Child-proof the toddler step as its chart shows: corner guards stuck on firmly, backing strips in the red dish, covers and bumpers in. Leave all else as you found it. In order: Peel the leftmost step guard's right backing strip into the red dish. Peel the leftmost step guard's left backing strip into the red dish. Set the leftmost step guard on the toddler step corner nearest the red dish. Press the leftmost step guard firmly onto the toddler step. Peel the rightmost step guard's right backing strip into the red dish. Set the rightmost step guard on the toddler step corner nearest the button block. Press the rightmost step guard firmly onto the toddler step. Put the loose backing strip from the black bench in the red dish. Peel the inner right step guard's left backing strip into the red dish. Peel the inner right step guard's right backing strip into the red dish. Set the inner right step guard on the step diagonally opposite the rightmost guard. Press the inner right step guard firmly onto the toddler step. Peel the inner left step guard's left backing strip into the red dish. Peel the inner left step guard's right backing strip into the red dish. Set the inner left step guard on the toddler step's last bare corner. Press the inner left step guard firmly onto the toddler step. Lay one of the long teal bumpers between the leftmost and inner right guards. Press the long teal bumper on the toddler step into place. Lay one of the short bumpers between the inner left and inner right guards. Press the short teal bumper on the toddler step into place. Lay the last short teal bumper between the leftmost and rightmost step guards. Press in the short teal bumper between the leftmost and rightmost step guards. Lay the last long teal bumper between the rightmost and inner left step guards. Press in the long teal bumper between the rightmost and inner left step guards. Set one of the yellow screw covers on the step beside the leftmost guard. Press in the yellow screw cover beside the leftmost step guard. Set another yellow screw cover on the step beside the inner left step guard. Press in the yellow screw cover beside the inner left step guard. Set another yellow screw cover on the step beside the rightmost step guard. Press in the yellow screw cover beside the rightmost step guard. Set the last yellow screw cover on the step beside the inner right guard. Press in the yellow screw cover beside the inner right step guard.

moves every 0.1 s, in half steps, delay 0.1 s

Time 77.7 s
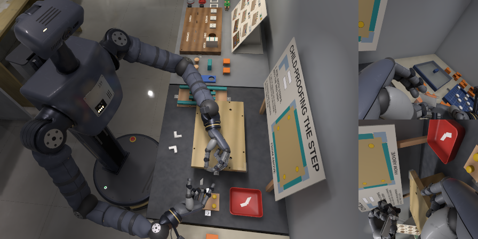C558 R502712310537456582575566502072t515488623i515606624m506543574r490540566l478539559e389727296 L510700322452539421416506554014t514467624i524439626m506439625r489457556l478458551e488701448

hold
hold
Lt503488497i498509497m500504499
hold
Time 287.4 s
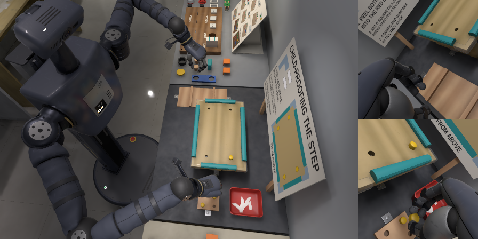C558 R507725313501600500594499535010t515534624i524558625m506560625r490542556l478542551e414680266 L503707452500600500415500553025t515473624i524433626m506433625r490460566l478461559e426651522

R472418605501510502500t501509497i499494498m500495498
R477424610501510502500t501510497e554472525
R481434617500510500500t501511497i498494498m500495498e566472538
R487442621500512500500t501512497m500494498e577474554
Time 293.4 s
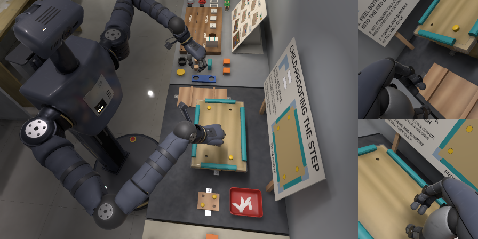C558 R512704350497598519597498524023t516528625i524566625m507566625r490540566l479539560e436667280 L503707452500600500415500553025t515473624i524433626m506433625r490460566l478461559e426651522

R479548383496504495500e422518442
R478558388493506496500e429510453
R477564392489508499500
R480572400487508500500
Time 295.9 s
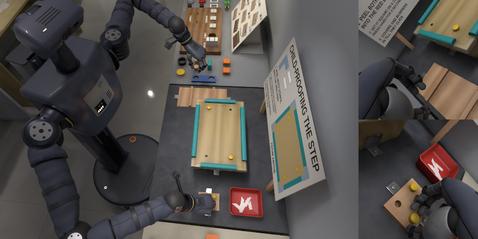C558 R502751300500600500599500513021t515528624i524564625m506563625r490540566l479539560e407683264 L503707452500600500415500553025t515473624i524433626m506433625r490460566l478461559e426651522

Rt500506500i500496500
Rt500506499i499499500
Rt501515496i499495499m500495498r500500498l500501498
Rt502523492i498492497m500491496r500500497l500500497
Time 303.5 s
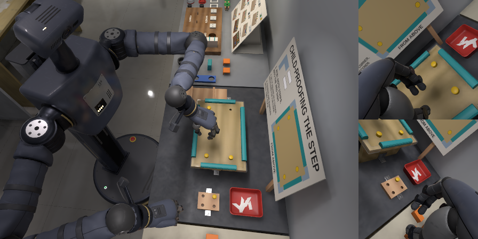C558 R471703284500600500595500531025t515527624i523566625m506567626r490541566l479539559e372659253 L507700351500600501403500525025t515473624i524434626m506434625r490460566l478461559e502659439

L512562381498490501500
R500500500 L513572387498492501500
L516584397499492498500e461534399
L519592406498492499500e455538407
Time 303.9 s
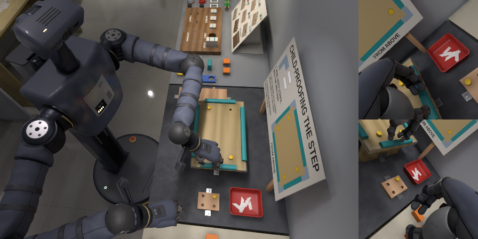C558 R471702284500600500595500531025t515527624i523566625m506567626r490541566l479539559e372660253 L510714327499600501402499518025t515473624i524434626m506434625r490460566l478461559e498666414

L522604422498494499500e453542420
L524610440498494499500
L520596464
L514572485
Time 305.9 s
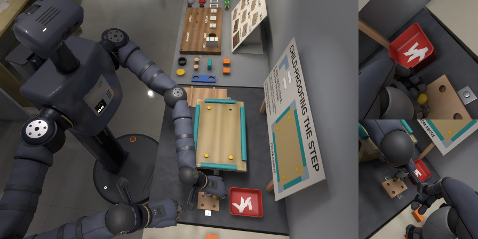C558 R471702284500600500595500531025t515527624i523566625m506567626r490541566l479539559e372659253 L516751308501600500401501512016t515469624i524437626m506440625r490460566l478461559e480684390

L496510501t500497499m500502499
Lt501490497i499508498m500505498r500500497l501500499
Lt502484494i498510497m499509496l501500497
Lt502482494m499509496r500500497
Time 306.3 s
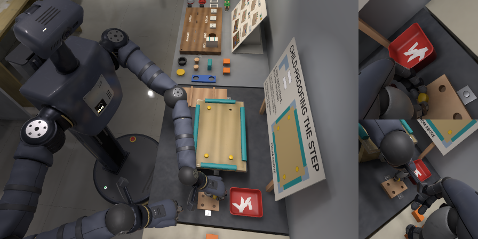C558 R471702284500600500595500531025t515527624i523566625m506567626r490541566l479539559e372659253 L516751308501600499401501512010t515466624i524440626m506442625r490460564l479461558e480684390

Li498511496m499509496r500500497
Lr500500497l501500498
Lr500500497l501499498
Lt502485495i498509497m500507497r500500497l500499498
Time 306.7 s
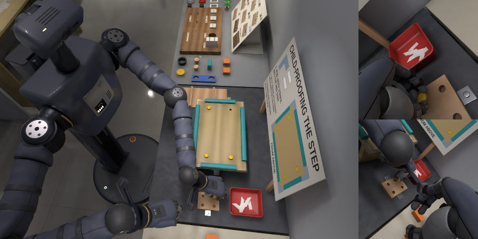C558 R471702284500600500595500531025t515527624i523566625m506567626r490541566l479539559e372659253 L516751308501600499401501512009t515465624i524441625m506443625r490460561l479461555e480684390

L496498501t501487495i498508497m500506497l500500498
L496482501t501488496i498508498r500499497l500500498
L502454501502502506500l500499498e517472509
L507426504504504511500e524456511
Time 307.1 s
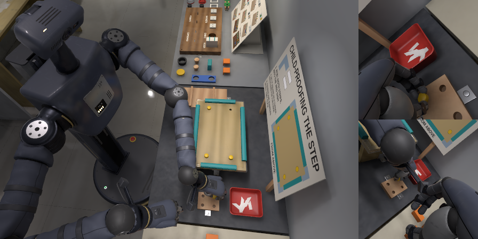C558 R471702284500600500595500531025t515527624i523566625m506567626r490541566l479539559e372659253 L515748308500600500401500513009t515465623i524441626m506443625r490460558l479460553e480683391

L514404512504512520500t501489497m500505498r499499498l500499499e536446520
L520392523506520532500t501490497i499507497l500499499
L528388544504528539500t501491497m500504498r500499499e547440550
L531394561498536540500t501492497i499505498r500498499e550450568
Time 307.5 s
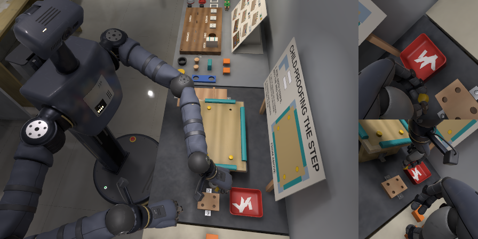C558 R471702284500600500595500531025t515527624i523566625m506567626r490541566l479539559e372659253 L518728312482598504404482522009t515466624i524441625m506443625r490458556l478458551e487673395

L535408581492540536500m500503499e550464589
L536424596488540529500t501488496i499506498m500504498
L535440606482540518500t501484495i498508497m500506497
L533454615480540508500t501483495i498509497m500507497
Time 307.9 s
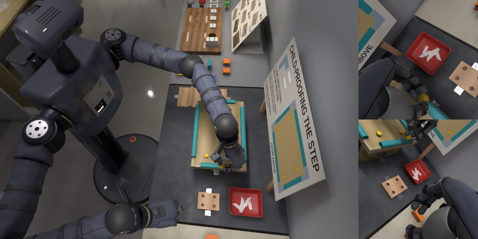C558 R471702284500600500595500531025t515527624i523566625m506567626r490541566l479539559e372659253 L524709330462592506421464550009t515466623i524441625m506443625r490457556l478458551e497665413

L531468620479536500500m500508497
L529480623481534491500
L528490625483532484500t502486495m500507496e494514636
L527498623484530482500t501489496i499507497m500505497
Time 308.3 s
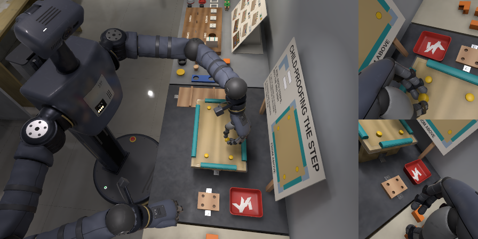C558 R471702284500600500595500531025t515527624i523566625m506567626r490541566l479539559e372659253 L532703358468595502438478575009t514465624i524441625m506442625r490457556l478458551e501669448

L525506622487528479500t501491497i499506498m500504498
L523516623492526473500t501492498
L522524621494524473500t501490497m500505498
L521532615496524472500i498507498
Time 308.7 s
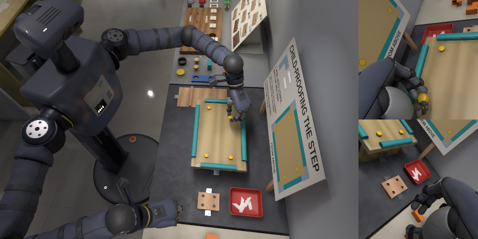C558 R471702284500600500595500531025t515527624i523566625m506567626r490541566l479539559e372659253 L537705381484599499450492586010t514466624i524441625m506442625r490457556l478458551e496672467

L517538597499520475500i498506498e456502581
L510540568501512483500
L505530538501506491500t501490497i499506498
L502516514t501492498i499505499m500504499
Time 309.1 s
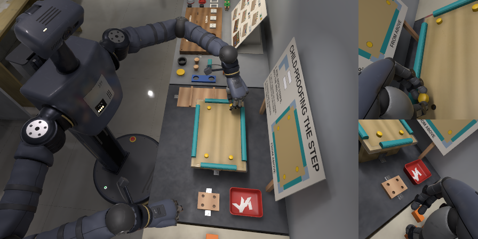C558 R471702284500600500595500531025t515527624i523566625m506567626r490541566l479539559e372660253 L540713399499600499460500592010t514466624i524441625m506442625r490457556l478458551e487673485

Lt501494499i499504499m500503499
Li499504499
Lt500495499m500502499r500500501l500500501
L500510500t500497499i500502499m500501499r500501502l500501502
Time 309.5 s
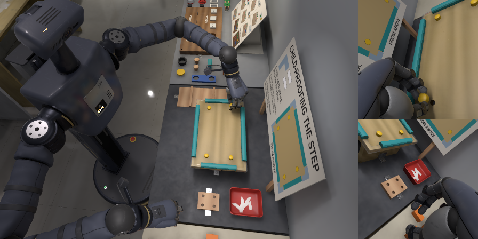C558 R471702284500600500595500531025t515527624i523566625m506567626r490541566l479539559e372660253 L541714400499600499461500592010t515467624i524441626m507442625r490457556l478458551e486673486

L502528501r500501503
L502538501t500498499r500501503l501501502
L502534499t500497499l501501502
L500520500t501494498i499503499m500502499
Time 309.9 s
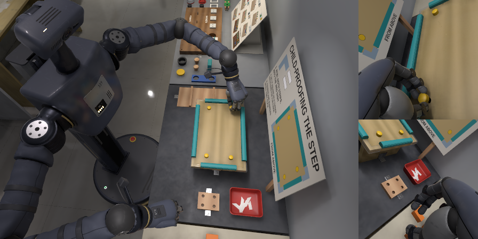C558 R471702284500600500595500531025t515527624i523566625m506567626r490541566l479539559e372660253 L541720400499600499461500592011t514467624i524441625m507442625r490458559l478459553e485675486

L500508500t501491498i499504499m499503499r500500499l500500499
Lt501490497i499505499m499504499r500499498l500499498
Lt501489497m499504498r500499497
Lt501490497l500499498
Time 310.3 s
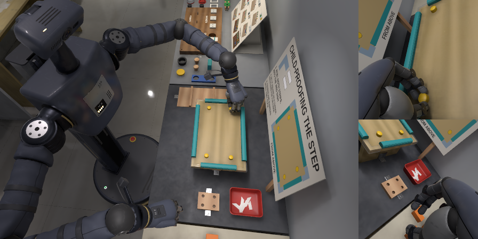C558 R471702284500600500595500531025t515527624i523566625m506567626r490541566l479539559e372660253 L541721400499600499461500592010t515466624i524441626m506443625r490458558l478459553e485676486

Lt500495499i499503499m500501499r500500499l500500499
Lt500501500i500500499m500499501r500501501l500501501
L500498500t500502500i500498500m500498501
L500496500t500503500i500497500m500497500
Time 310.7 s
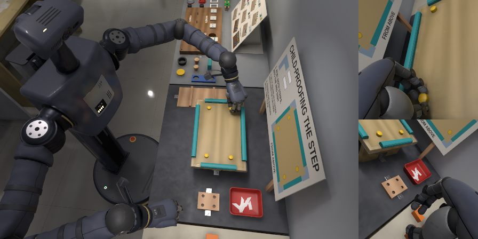C558 R471702284500600500595500531025t515527624i523566625m506567626r490541566l479539559e372660253 L541721400499600499461500592012t514468624i524440625m506443625r490458557l478459552e485676486

L500496500t500503500i500496500m500495500
L500494500t500505500i500494500m500493500r500500502l501500502
L499492498t501503500r500500503l500500503
L501488496i500497500m501496500r500500504l500500503
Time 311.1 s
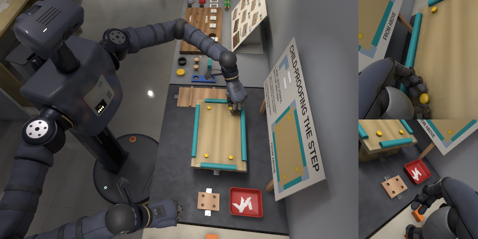C558 R471702284500600500595500531025t515527624i523566625m506567626r490541566l479539559e372660253 L541720400499600499460500592023t514472624i524434626m506436625r490458560l478460554e485675486

L506488486r500500504l500500503
L514492471r500500502
L513500469502502499500r500500502
L507508483r500500502l500500502
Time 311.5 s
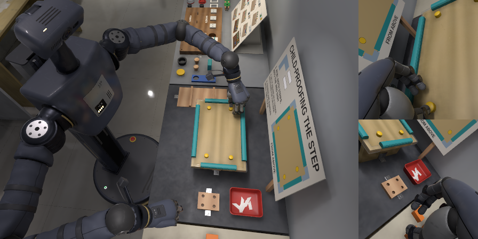C558 R471702284500600500595500531025t515527624i523566625m506567626r490541566l479539559e372660253 L543718396499600499461500592025t515473624i524433625m507434625r490458563l478460557e487676483

L501520498
L499534502r500501501
L499542502r500501501l501501501
L501542502t499501501
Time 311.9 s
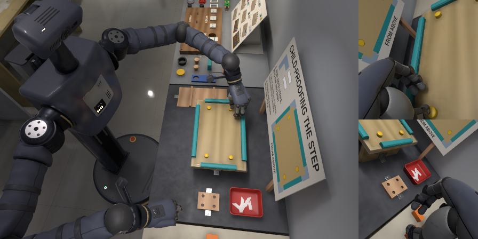C558 R470702284501600500595499531025t515527624i523566625m506567626r490541566l479539559e372659253 L543719395501600500461500592024t515472623i524433625m507434625r490459565l478460559e488677480

L502540501501500502500
hold
hold
L501514502
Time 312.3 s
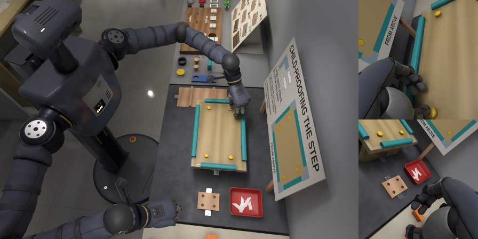C558 R470702284501600500595499531025t515527624i523566625m506567626r490541566l479539559e372659253 L544719395501600500461500592024t515472624i524433625m507434625r490460566l479461560e489677480

L498488507500500500500t499507502i500495500m500494501
L493464538506494494500t500518501i500487500m500487500
L481446575514488485500t500515500e469458562
L466452607520482483500t500508499e453448579
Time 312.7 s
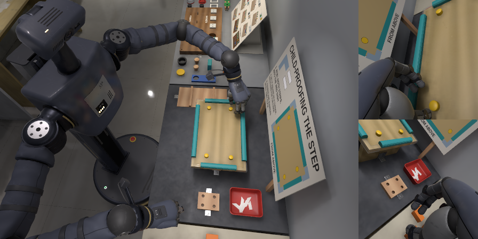C558 R472703283500600500595500531025t515527624i523566625m506567626r490541566l479539559e372660253 L543715400503600505458497591042t515482625i524425626m507425625r490460566l479461560e488675483

L458470622523476485500t500501499
L452484623517470488500
L445486620512466492500
L428488614505464496500
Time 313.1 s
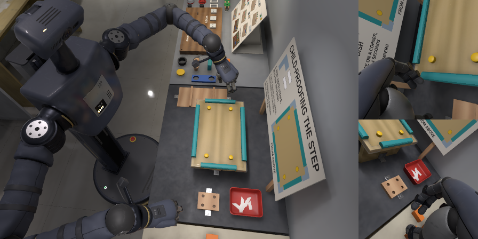C558 R471702284500600500595500531025t515527624i523566625m506567626r490541566l479539559e372660253 L532708429511597521438490578051t515486624i524420625m507421625r490460566l479461560e470662505

L415488606496462501500
L403490593483462505500
L398494577473466508500
L412502554471474509500e368432528
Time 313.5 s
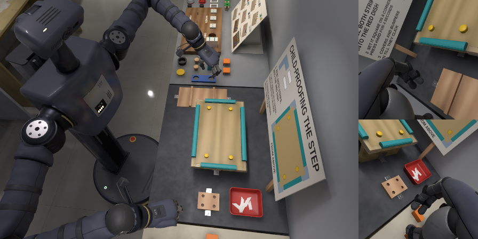C558 R471702284500600500595500531025t515527624i523566625m506567626r490541566l479539559e372659253 L515706447505599515422495562051t515486624i524420625m507421625r490460566l479461560e449651517

L434506531475482506500e401458512
L466506512485490505500
L489504505
L501502502499500502500
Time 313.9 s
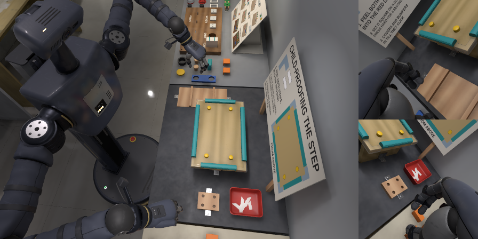C558 R471702284500600500595500531025t515527624i523566625m506567626r490541566l479539559e372660253 L503707452500600500415500553051t515486624i524420625m507421625r490460566l479461560e427640520

hold
L500500500
hold
hold
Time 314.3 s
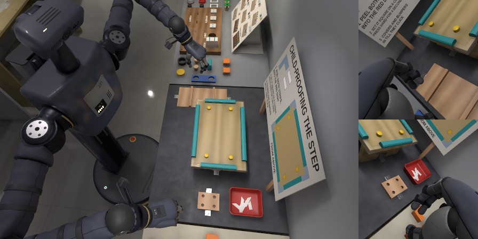C558 R471702284500600500595500531025t515527624i523566625m506567626r490541566l479539559e372660253 L503707452500600500415500553051t515486624i524420625m507421625r490460566l479461560e427640520

hold
hold
hold
hold
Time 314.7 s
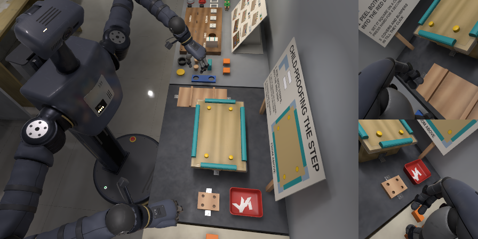C558 R471702284500600500595500531025t515527624i523566625m506567626r490541566l479539559e372660253 L503707452500600500415500553051t515486624i524420625m507421625r490460566l479461560e428640520

hold
hold
hold
hold
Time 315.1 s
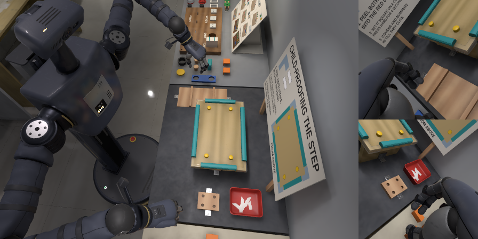C558 R471702284500600500595500531025t515527624i523566625m506567626r490541566l479539559e372660253 L503707452500600500415500553051t515486624i524420625m507421625r490460566l479461560e428640520

done
